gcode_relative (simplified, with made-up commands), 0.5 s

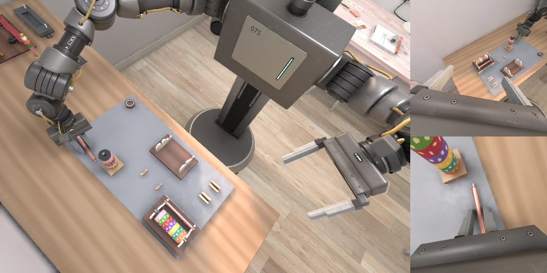R 680 -315 822, 7 36 -93, 98 -21 0, 21. L 494 244 1194, 64 -42 -64, -70 -66 -27, 110. Camera 718 86 1566, -43 -12 -89, -59 79 18

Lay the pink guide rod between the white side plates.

T1 G91 G1 X0.2 Y0.1 Z18.0 A0.0 B-0.1 C0.5 S8.6
